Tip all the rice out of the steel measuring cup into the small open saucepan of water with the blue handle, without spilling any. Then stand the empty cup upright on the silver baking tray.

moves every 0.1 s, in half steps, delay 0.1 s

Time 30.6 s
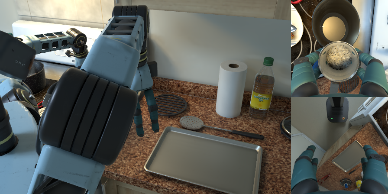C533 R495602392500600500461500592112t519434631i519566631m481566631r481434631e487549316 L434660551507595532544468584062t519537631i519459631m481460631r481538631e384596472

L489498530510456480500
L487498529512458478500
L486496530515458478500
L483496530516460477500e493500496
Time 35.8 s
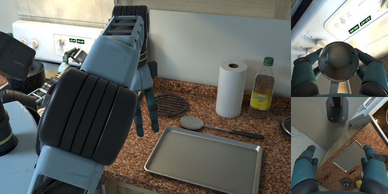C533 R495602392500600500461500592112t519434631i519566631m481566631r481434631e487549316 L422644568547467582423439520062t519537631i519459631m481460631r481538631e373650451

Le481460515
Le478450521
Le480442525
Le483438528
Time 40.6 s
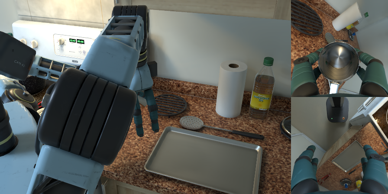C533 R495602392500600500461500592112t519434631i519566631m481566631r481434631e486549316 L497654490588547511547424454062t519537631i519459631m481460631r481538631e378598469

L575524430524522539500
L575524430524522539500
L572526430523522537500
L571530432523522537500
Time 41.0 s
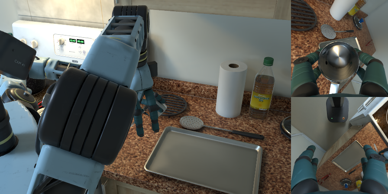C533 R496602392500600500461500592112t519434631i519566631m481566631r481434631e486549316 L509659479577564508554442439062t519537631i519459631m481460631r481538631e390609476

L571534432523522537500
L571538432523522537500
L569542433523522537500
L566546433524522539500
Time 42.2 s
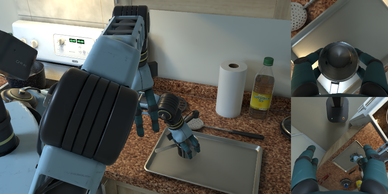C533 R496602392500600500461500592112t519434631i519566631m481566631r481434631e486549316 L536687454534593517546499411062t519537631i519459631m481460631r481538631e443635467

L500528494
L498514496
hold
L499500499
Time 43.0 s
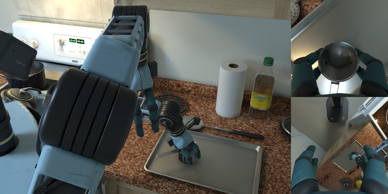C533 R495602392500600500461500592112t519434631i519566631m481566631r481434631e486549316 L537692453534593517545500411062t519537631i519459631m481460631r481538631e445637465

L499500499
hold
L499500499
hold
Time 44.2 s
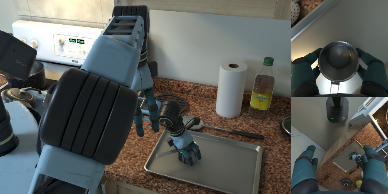C533 R495602392500600500461500592112t519434631i519566631m481566631r481434631e486549316 L536692453533593517545500411077t519545631i519452631m481453631r481545631e445637465

Lt500516500i500485500m500484500
Lt500507500r500509500
Lm500498500
hold
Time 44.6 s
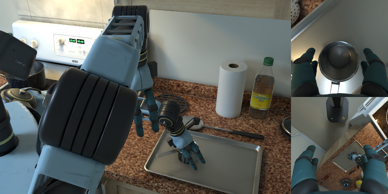C533 R495602392500600500461500592112t519434631i519566631m481566631r481434631e486549316 L536692453534593517545500411112t519566631i519433631m481433631r481566631e445637465

hold
hold
hold
L496488496
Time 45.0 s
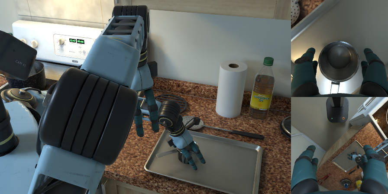C533 R495602392500600500461500592112t519434631i519566631m481566631r481434631e486549316 L536692453534593517545500411112t519566631i519433631m481434631r481566631e445637465

L493472493
L484446491
L474420484
L462398479
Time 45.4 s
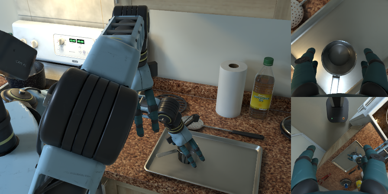C533 R496602392500600500461500592112t519434631i519566631m481566631r481434631e486549316 L535687453534593517545500411112t519566631i519434631m481434631r481566631e444636466

L451384474
L448390471
L449406473
L462434479
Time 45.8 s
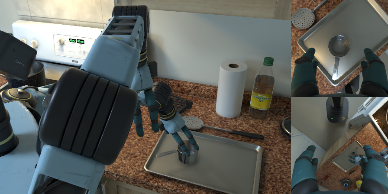C533 R495602392500600500461500592112t519434631i519566631m481566631r481434631e486549316 L527668449535592517545500411112t519566631i519434631m481434631r481566631e440629471

L477462487
hold
hold
L498496496
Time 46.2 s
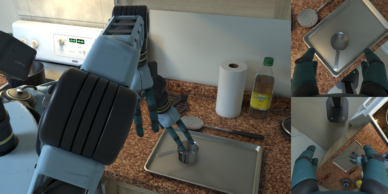C533 R496602392500600500461500592112t519434631i519566631m481566631r481434631e486549316 L524663447534593517545500411112t519566631i519434631m481434631r481566631e439628472

hold
hold
hold
L498498496
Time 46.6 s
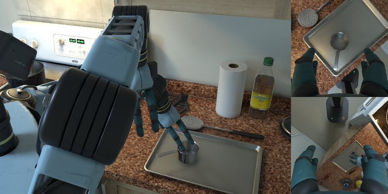C533 R495602392500600500461500592112t519434631i519566631m481566631r481434631e486549316 L524663447534593517545500411112t519566631i519434631m481434631r481566631e439628472

L500498494
hold
L498498496
hold
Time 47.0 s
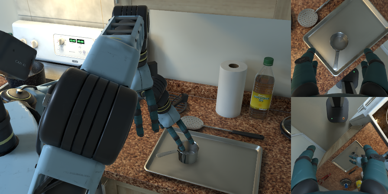C533 R495602392500600500461500592112t519434631i519566631m481566631r481434631e486549316 L524663447534593517545500411112t519566631i519434631m481434631r481566631e439628472

hold
hold
hold
hold
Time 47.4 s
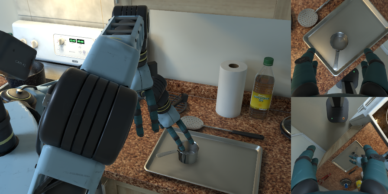C533 R495602392500600500461500592112t519434631i519566631m481566631r481434631e486549316 L524663447534593517545500411112t519566631i519434631m481434631r481566631e439628472

hold
hold
hold
hold
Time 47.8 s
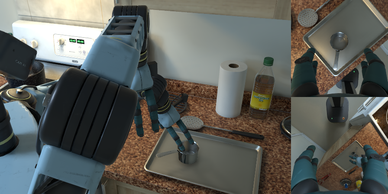C533 R495602392500600500461500592112t519434631i519566631m481566631r481434631e486549316 L524663447534593517545500411112t519566631i519434631m481434631r481566631e439628472

hold
hold
hold
hold
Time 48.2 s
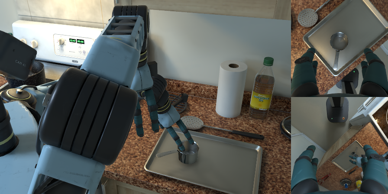C533 R495602392500600500461500592112t519434631i519566631m481566631r481434631e486549316 L524663447534593517545500411112t519566631i519434631m481434631r481566631e439628472

hold
hold
hold
hold
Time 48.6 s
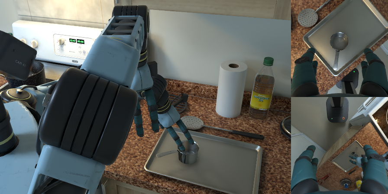C533 R495602392500600500461500592112t519434631i519566631m481566631r481434631e486549316 L524663447534593517545500411112t519566631i519434631m481434631r481566631e439628472

done
